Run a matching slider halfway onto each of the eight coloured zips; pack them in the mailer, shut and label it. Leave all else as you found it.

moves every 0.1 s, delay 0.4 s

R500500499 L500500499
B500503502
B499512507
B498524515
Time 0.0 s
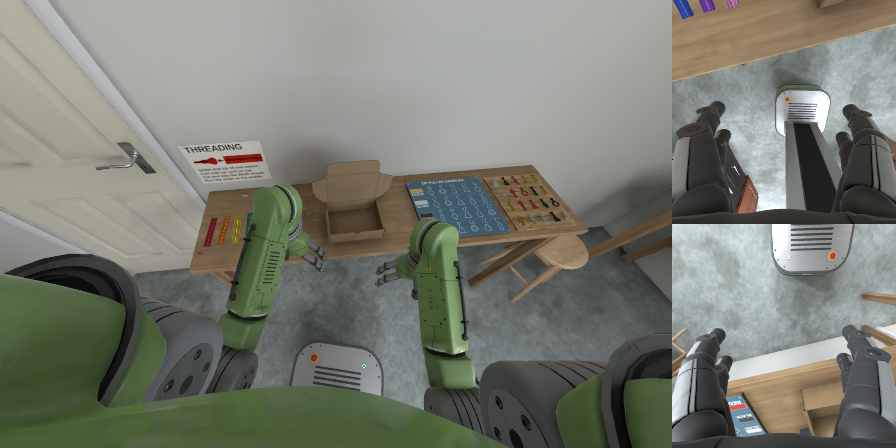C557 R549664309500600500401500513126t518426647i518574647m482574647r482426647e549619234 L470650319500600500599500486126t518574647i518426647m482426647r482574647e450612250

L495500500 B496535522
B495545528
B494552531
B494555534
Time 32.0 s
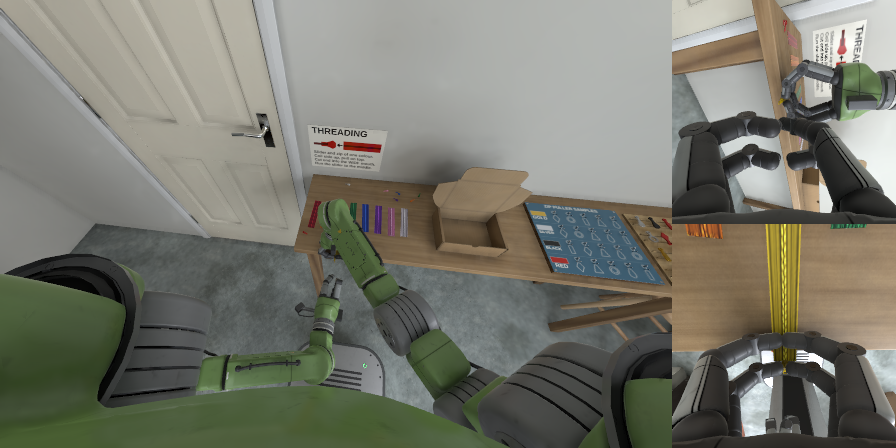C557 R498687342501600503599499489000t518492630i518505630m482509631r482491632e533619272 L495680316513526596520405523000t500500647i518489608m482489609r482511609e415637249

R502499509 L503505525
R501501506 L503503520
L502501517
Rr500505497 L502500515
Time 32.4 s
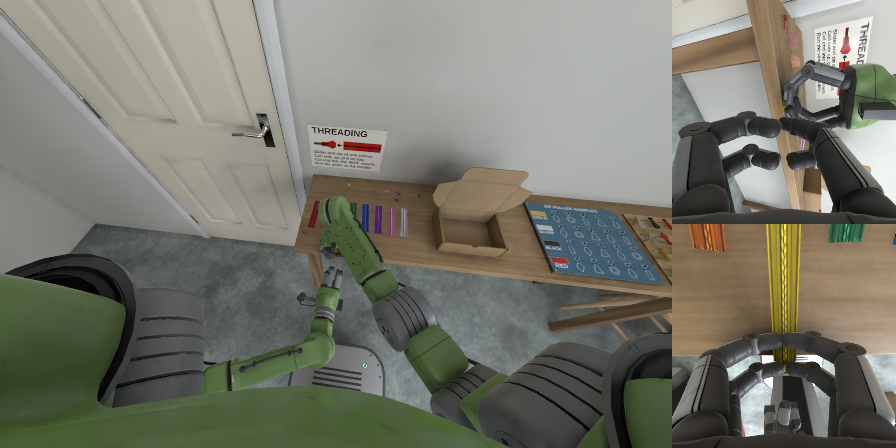C557 R499686345501600503599499489000t518492630i518505630m482509631r482491632e532618275 L496683328515526595520405523000t500500647i518489608m482489609r482511609e421639240

Rt500499500i500501499m500498498r500502498 L501500508
Rt500495501i500506500m500503499r500497499
Rt500493501i500509500m500506499r500494499
Ri500508501m500506500r500493500
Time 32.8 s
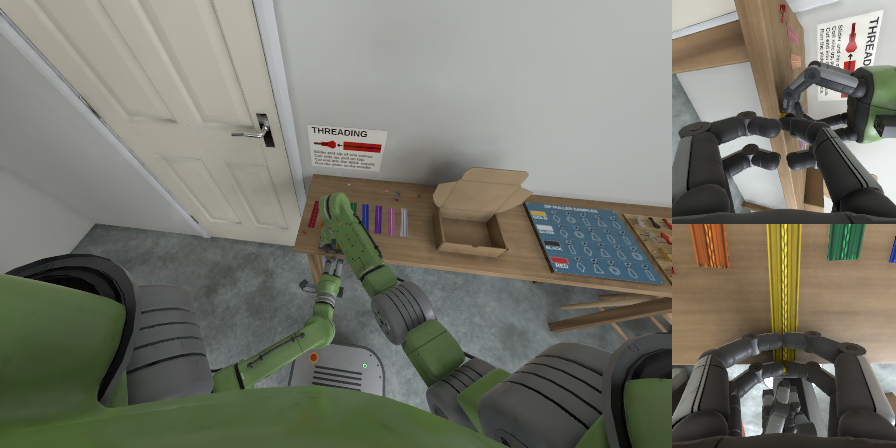C557 R499686347501600503599499489000t518492630i518505630m482509631r482491632e532617276 L497684336515526595520405523000t500500647i518489608m482489609r482511609e427641237

Rr500495500
Rr500498500
hold
Ri500501500
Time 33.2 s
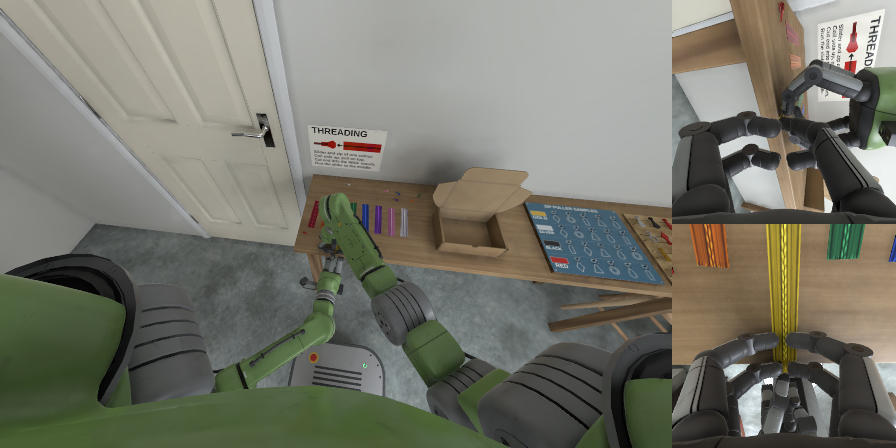C557 R499686347501600503599499489012t518485631i518513630m482514630r482486631e532617276 L497684336515526595520405523000t500500647i518489608m482489609r482511609e428641236

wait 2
R501498499501501500500 L502500500
R502497500 L502500501501500500500
R502497504 L502499501
R502499508 L501499501
R501503506
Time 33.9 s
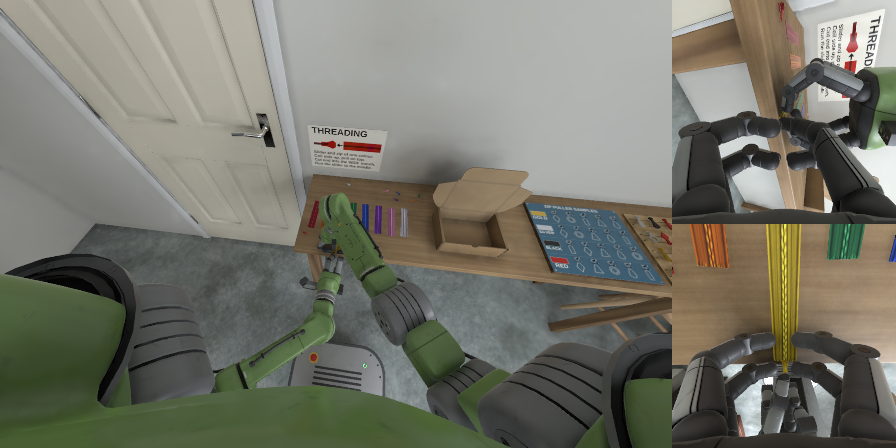C557 R499686347501600503599499488015t518485631i518515631m482515631r482485631e532618276 L497684337515526595520405523000t500500647i518489608m482489609r482511609e428641237

R500505501 L500500501
R500506499 L501499501
R501506498 L501499501
R501505498 L501500503
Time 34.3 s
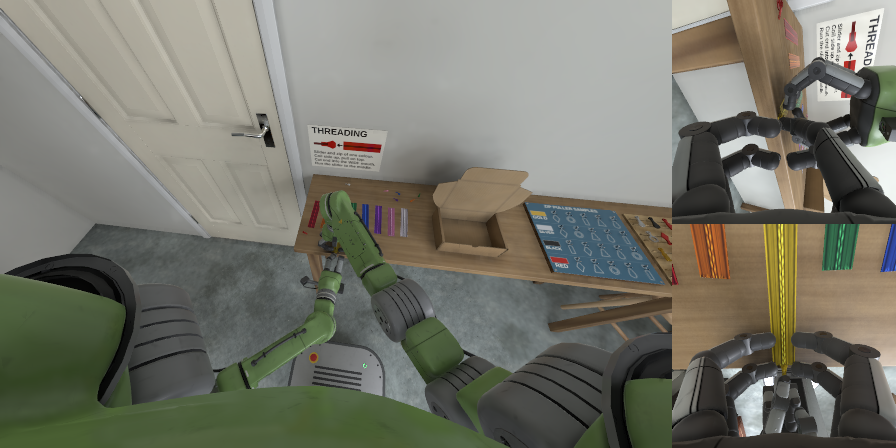C557 R499686350501600503599499488015t518485631i518515631m482515631r482485631e531617278 L498684337515526595520405522000t500500647i518489608m482489609r482511609e428641237

L501501505
L501501507
Rm500501502r500499502 L501501509
Rm500502502r500498502 L502500510
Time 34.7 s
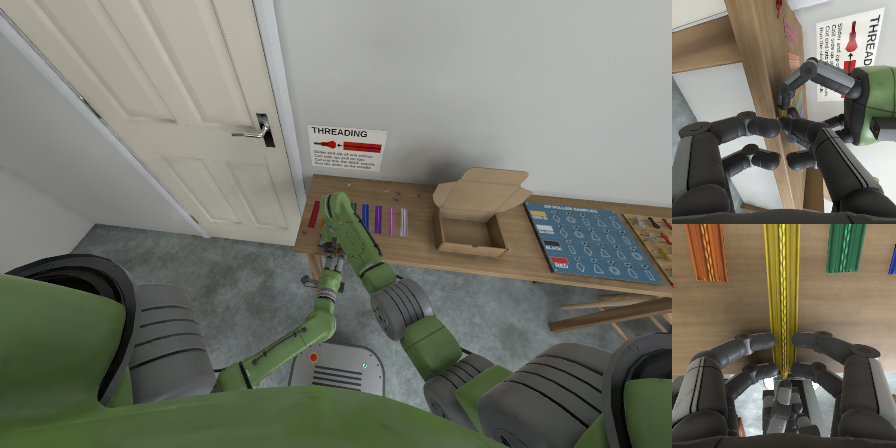C557 R499688350501600504599500488014t518485631i518515630m482514630r482486630e531618278 L498684339515526595520405522000t500500647i518489608m482489609r482511609e429641237

L502500510
L502500511
L502501510
Rm500503503r500497503 L501501506
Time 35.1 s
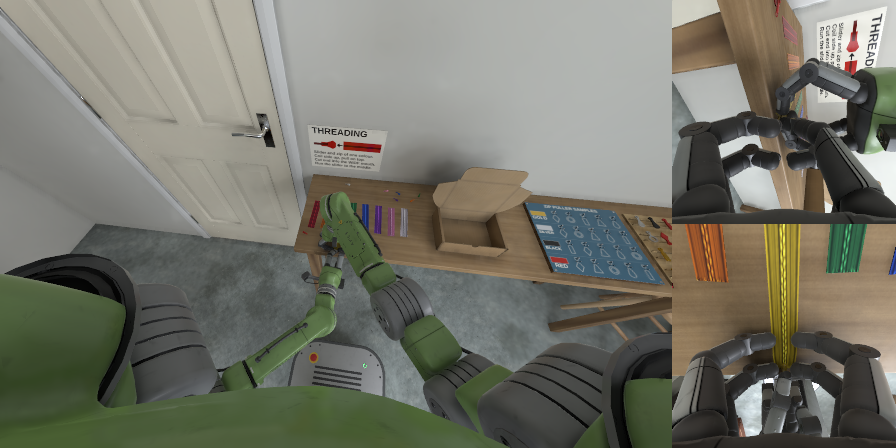C557 R499688350501600504599500488014t518485630i518515630m482514629r482486629e531618279 L498684343515525595520405522000t500500647i518489608m482489609r482511609e432642237

L500500502
R501503498r500496503 L500497500t500499499
R501502498t500499500 L501494500
R501497498m500504503r500496503 L501492500t500499499
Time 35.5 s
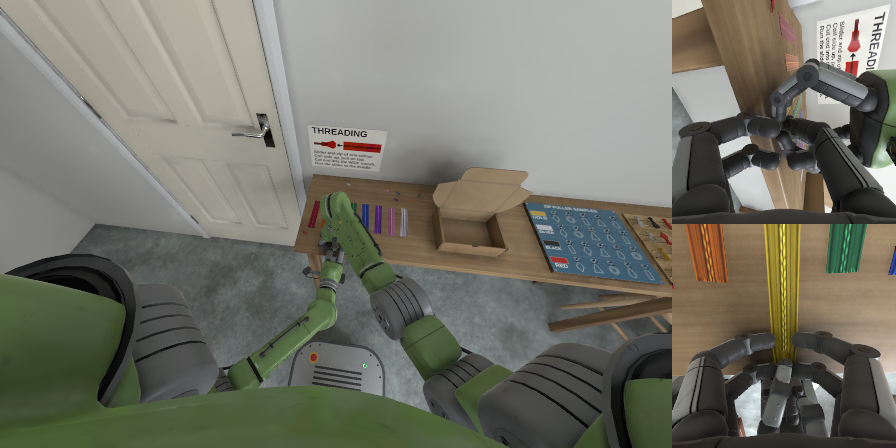C557 R499688350501600504599500488014t518485630i518515630m482514630r482486629e531618279 L499684346515525595520405522000t500501647i518489608m482489609r482511609e435643238

R501492498m500504503r500496503 L500492498
R501491500t500501500r500498501 L501495494t500500501
R501494503t500501500m500499499r500501499 L502498491
R501498507m500498498r500502498 L502502493
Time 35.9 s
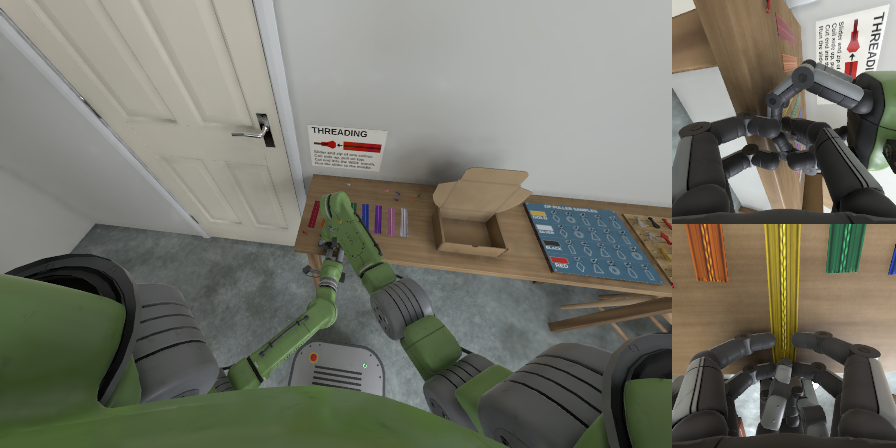C557 R499687350501600503599500488015t518484631i518515630m482516631r482484631e531617278 L499682346515526595520405522000t500500646i518489608m482489609r482511609e435643237

R501500510 L503506497
R501502507m500498499r500502499 L503507499
R501503503 L502507500
R501504500 L501506499
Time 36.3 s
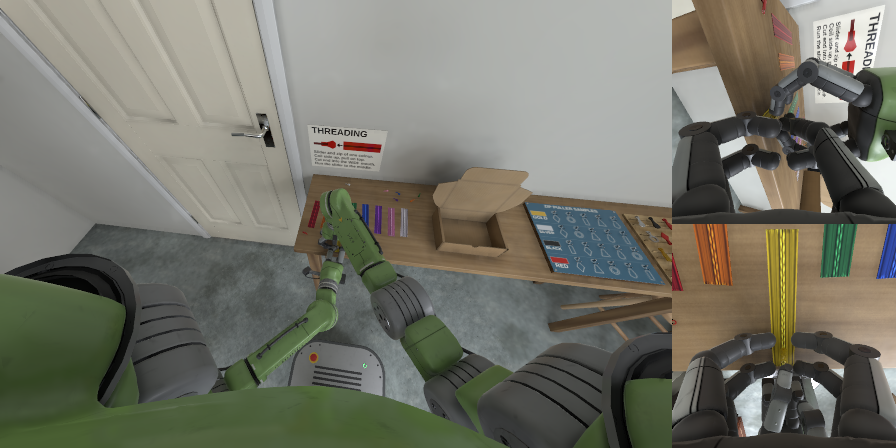C557 R500685352501600503599499488014t518485631i518515630m482517632r482483631e531616280 L499682344515526595520405522000t500500647i518489608m482489609r482511609e433642237

R501503499 L500504498
Lt500499499
hold
Rt500502500i500497500m500497500r500503500 Lt500497498
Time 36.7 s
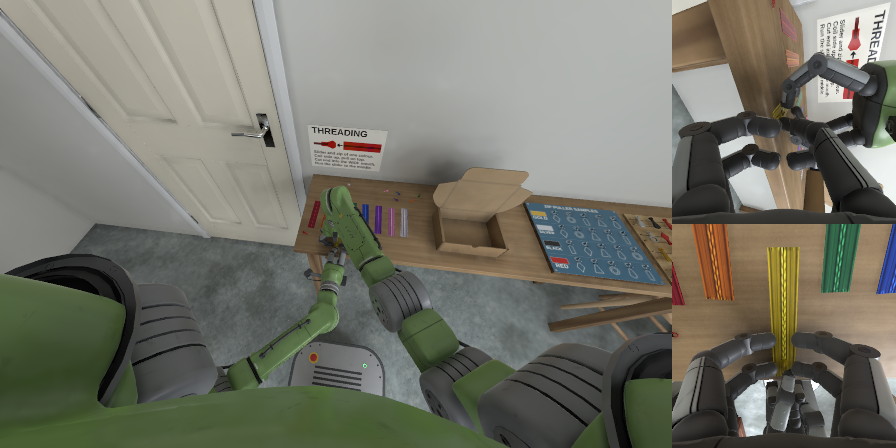C557 R500686353501600503599499488014t518485631i518515630m482515631r482485631e531616281 L500685344515526595520405522000t500501648i518489608m482489609r482511609e434643238

Rt500504500i500495500m500495500r500505500 Lt500496498
Rt500504500m500495500r500505500 Lt500495498
Rt500504500i500495500m500495500r500505500
Rt500504500i500495500m500494500r500505500 Lt500494497
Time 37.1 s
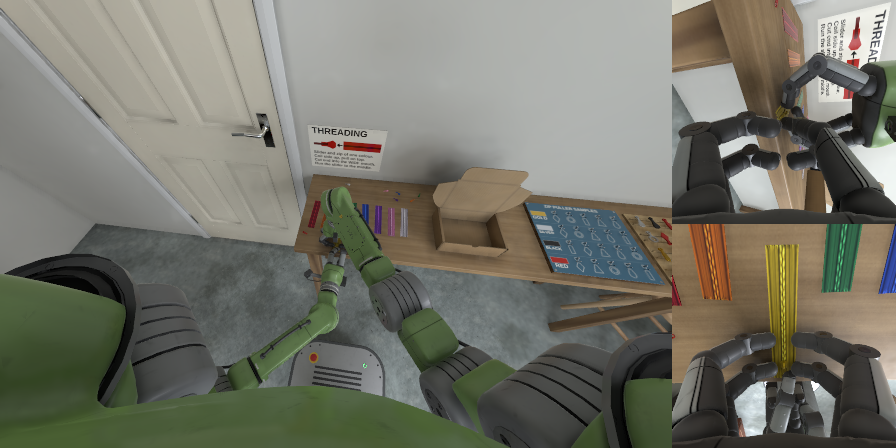C557 R500687354501600503599499488014t518485631i518515630m482515631r482485631e531616281 L500685344515525595520405522000t500503648i518489608m482489609r482511609e434643238

Ri500495500m500494499r500501500
Rt500504500i500495500m500499499r500499500 Lt500494497
Rt500504500i500495500 Lt500494497
Rt500504500i500495500
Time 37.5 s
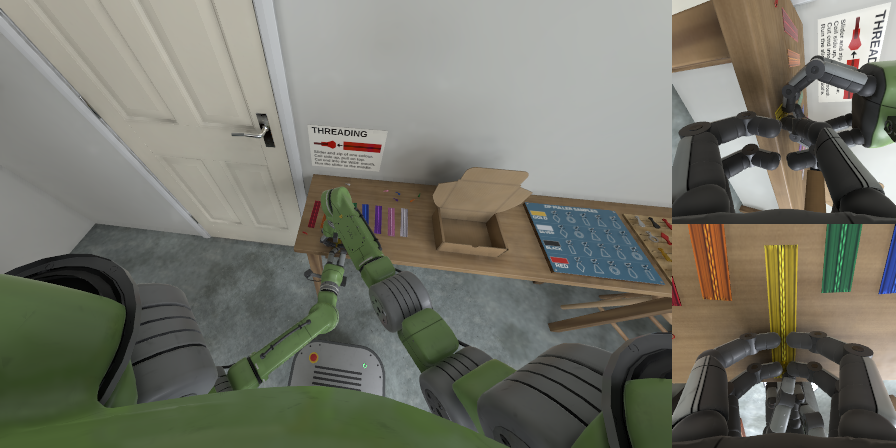C557 R500687354501600503599499488002t518491631i518509631m482510631r482491631e531616281 L500685344515525595520405522000t500502648i518489608m482489609r482511609e434643238

Rt500505499i500494499 L500501499t500494498
Rt500506499 Lt500495499
Rt500504499i500497498r500501500
Rt500505496i500491494m500494497r500507497 Lt501493497
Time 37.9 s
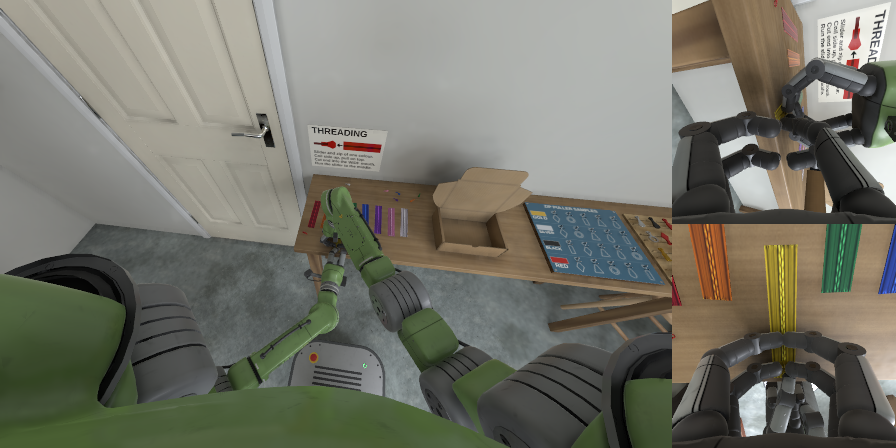C557 R500687354501600503599499488000t518493632i518506632m482509631r482490631e531616281 L500685344516525595520405522000t500502647i518489608m482489609r482511609e434643238

Rt500505495i500490494m500493497
R501500502
R501500509r500506497
R502500516
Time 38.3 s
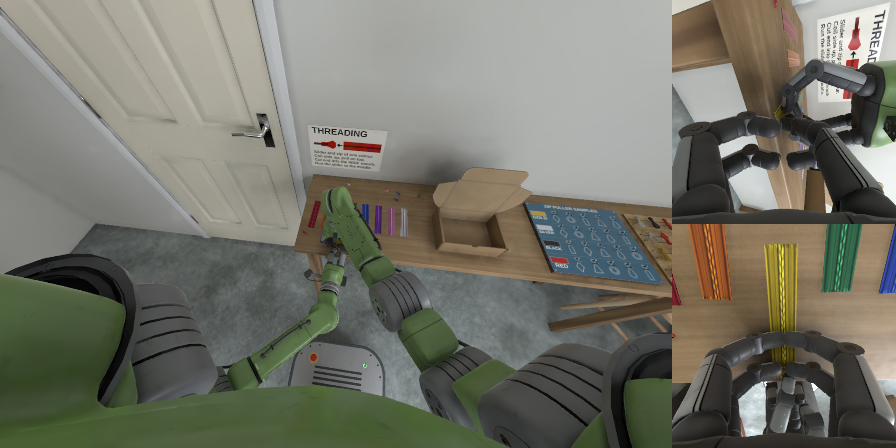C557 R500687354501600503599499488000t518495633i518506633m482509631r482491631e531616282 L500685344516525595520405522000t500501647i518489608m482489609r482511609e434643239

R503500520
R503500519
R503500517 Lt500493496
R502500513
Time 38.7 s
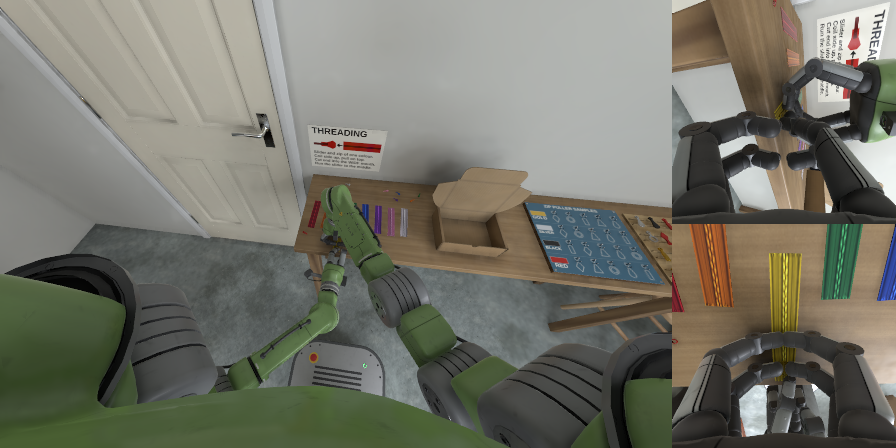C557 R500687358501600503599499488000t518494632i518505632m482509631r482491631e530615286 L500685344516525596520404522000t500500647i518489608m482489609r482511609e434643239

hold
R501500501
Lt500492497
hold
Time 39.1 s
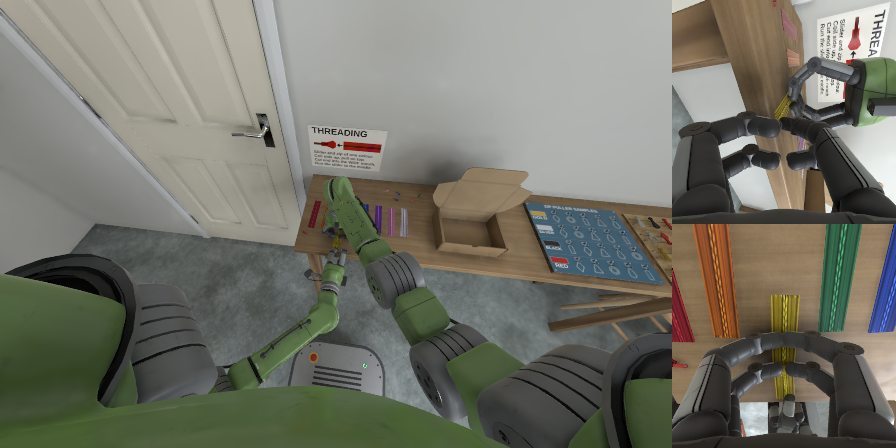C557 R501687365501600503599499488000t518494632i518505632m482508631r482491631e529611292 L500685344516525596520405522000t500501647i518489608m482489609r482511609e434643239

L499501498
L499497498
R500498499 L499492495
R500493499 L498488486
R500484499 L498487482t500501500
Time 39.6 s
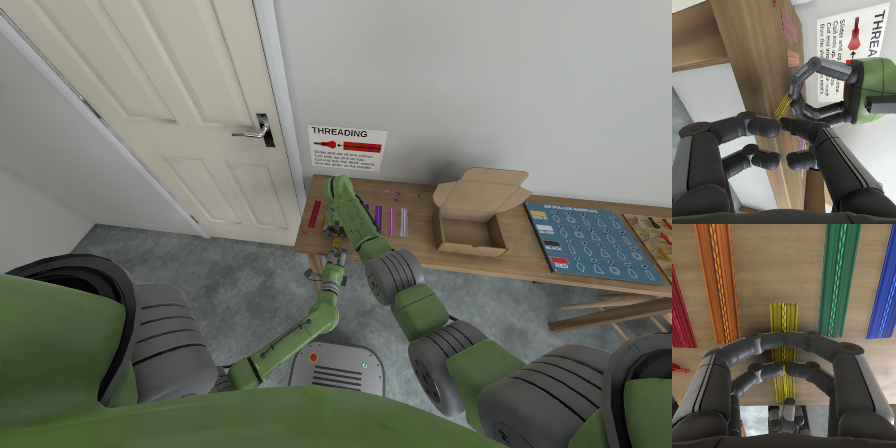C557 R501687365501600503599499488000t518494632i518505632m482508631r482491631e529611292 L500685344516525596520404522000t500500647i518489608m482489609r482511609e434643238

R500473499e501488499 L499492488t500506502e491497499
R504466499500502501500 L498495499497500501500t500506503
R513464498500505501500 L494492512489500503500t500504502
R524467498499509500500 L490488524482500504500t500502501
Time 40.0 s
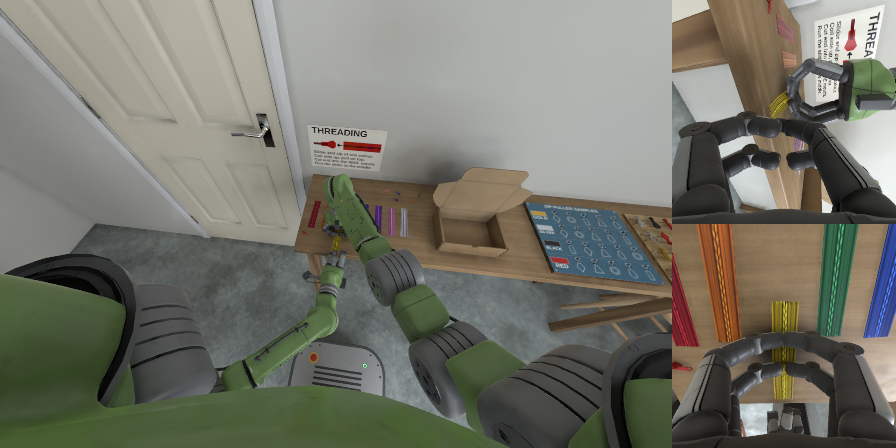C557 R501684365501600503599500488000t518494632i518505632m482508631r482491631e529611291 L499680339516526595520405523000t500493644i518489608m482489609r482511609e429641237

R538478497499514500500 L489488534478501504500
R548489496499517500500 L490490542476501504500
R553494496499519500500 L490492545475502505500
R554494496499520501500 L490492546474503505500
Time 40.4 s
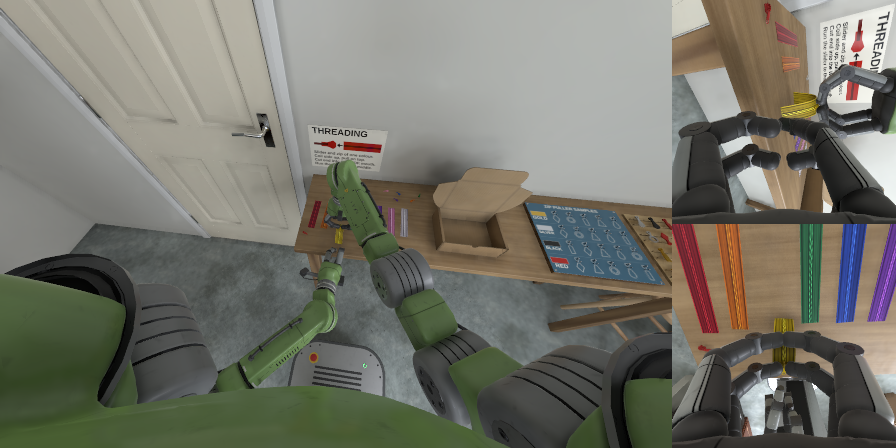C557 R507669365500600504598500480000t518494632i518505632m482508631r482491631e532606290 L496678344514541590523410537000t500499647i518489608m482489609r482511609e433640234

R555494496499520500500 L491493542476503505500
R555494495499521500500 L491493537479502504500
R554493495499521500500 L493495525485501503500
R554493495499520500500 L496496514491501502500
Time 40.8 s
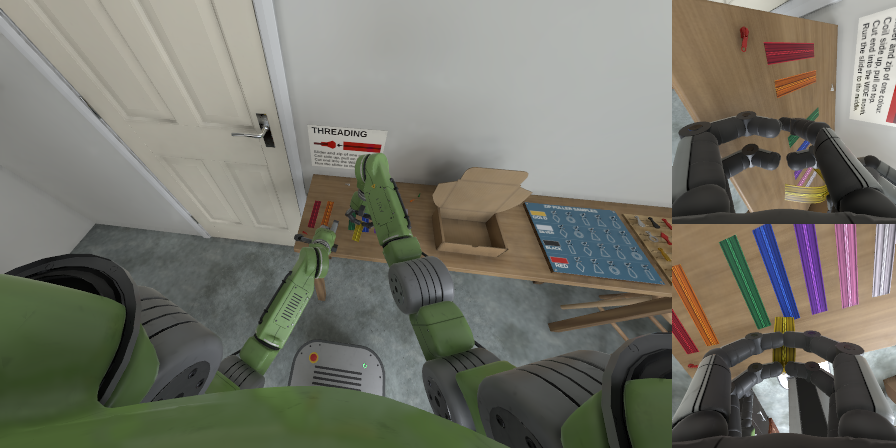C557 R528665363500600503589502454000t518494632i518505632m482508631r482491631e541607286 L491675363513571569530431566000t500500647i518489608m482489609r482511609e450641251

R554492495500520500500 L498498505495500501500
R554493494500520499500
R554494495499520499500
R554494496499520500500
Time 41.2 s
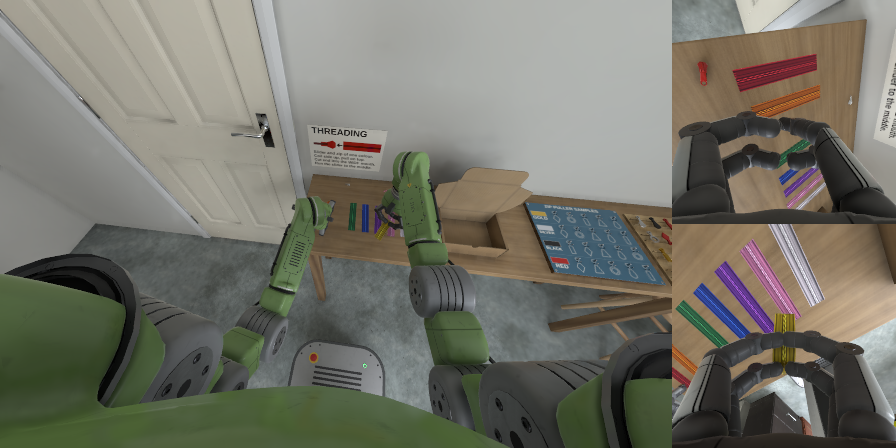C557 R552662361499600502570502429000t518494632i518505632m482508631r482491631e550607283 L488674374511586550534449579000t500500647i518489608m482489609r482511609e457637271

R554493496499520500500
R554493495499521500500e522491508
R553492496500521499500e523490509
R553493495500520499500e524491509
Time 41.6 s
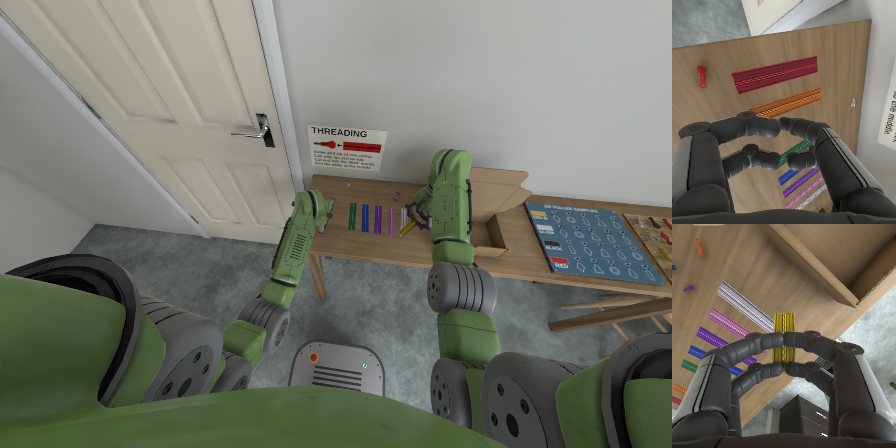C557 R577660360500600501545501411000t518494632i518505632m482508631r482491631e560606284 L487673375511587549534451580000t500500647i518489608m482489609r482511609e458636273

R553493495500520499500
R552494496500520499500
R546504496500517499500
R537516496500513499500
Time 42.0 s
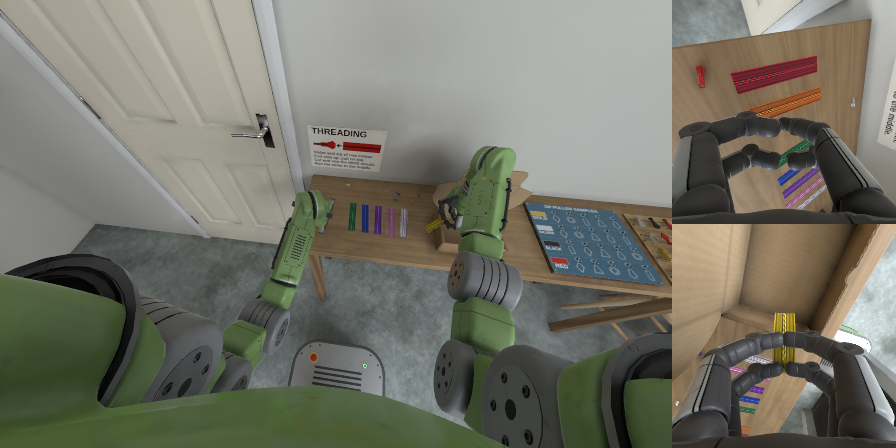C557 R600657358499600500515500401000t518494632i518505632m482508631r482491631e570602287 L487674375511587549534451580000t500500647i518489608m482489609r482511609e458636272

R520530498500508500500
R505539499
R498539499
R497535499
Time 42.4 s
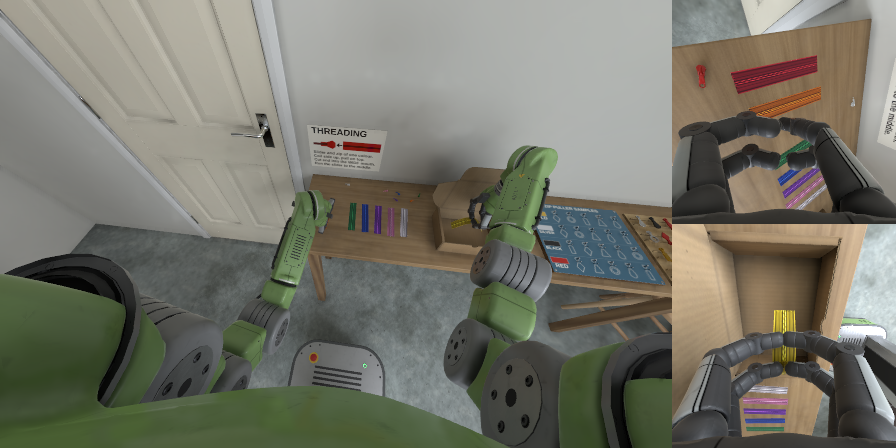C557 R621659356500600500489500401000t518494632i518505632m482508631r482491631e581600291 L487673375510587549534451580000t500500647i518489608m482489609r482511609e457636272

R498527499
R498520499
R498516500 L499499499
R499514499
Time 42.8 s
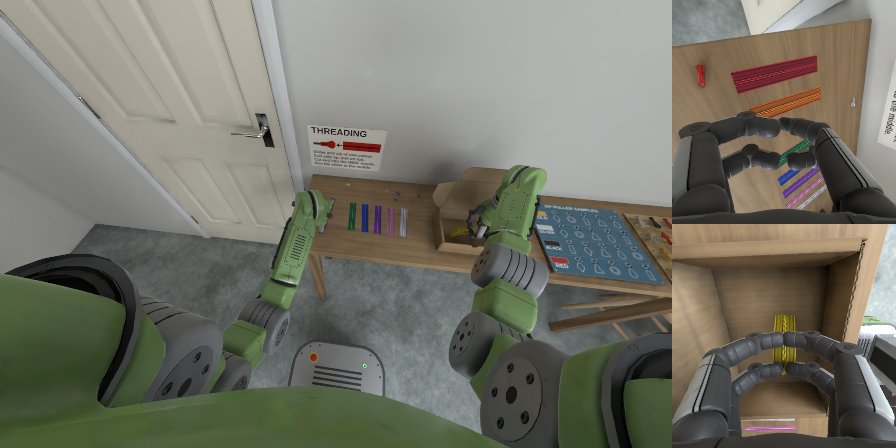C557 R623677356499600499486499401000t518494632i518505632m482508631r482491631e582607291 L487673375510587549534451580000t500500647i518489608m482489609r482511609e458636272

R499508499
hold
Rt500502497i500495496m500497497r500504497
Rt500496498i500503498m500502499r500499499
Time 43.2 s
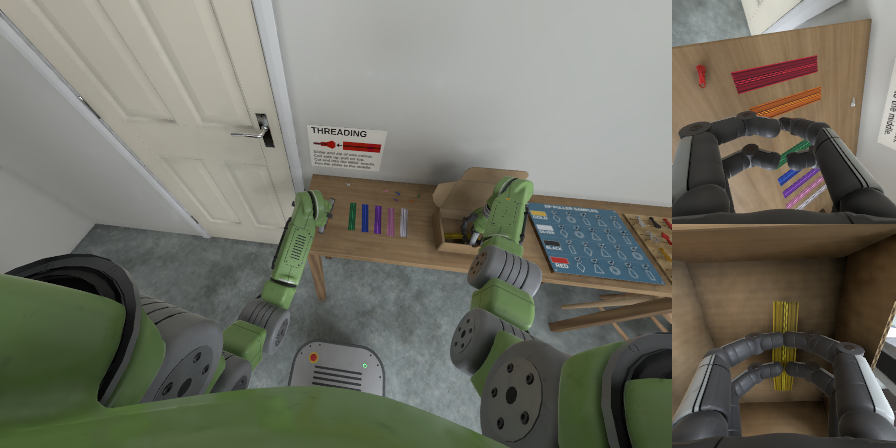C557 R623684356500600500486500401000t518494632i518505632m482508631r482491631e582609292 L487673375510587549534451580000t500500647i518489608m482489609r482511609e457636272

Rt500493499i500508499m500505500r500496500
Rt500493500i500509499m500506500r500495500
Rt500496500
Ri500503500m500502500
hold
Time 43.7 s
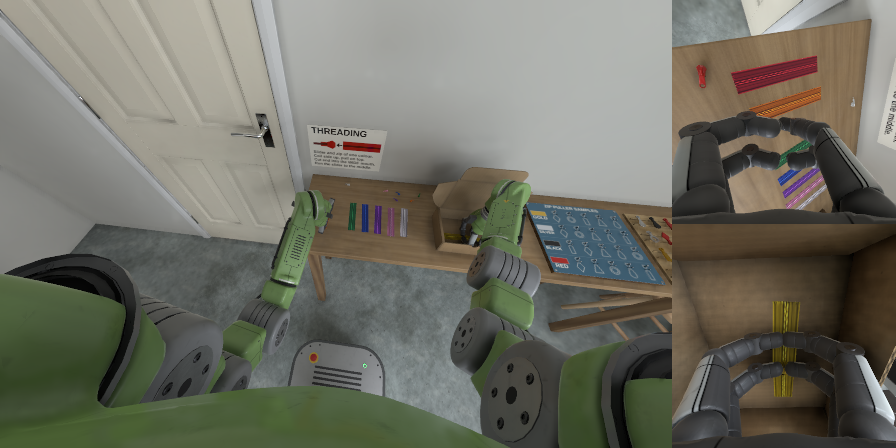C557 R622685356500600500486500401001t518490630i518508631m482510630r482490630e582610292 L487673375510587549534451580000t500500647i518489608m482489609r482511609e458636272

hold
hold
hold
hold
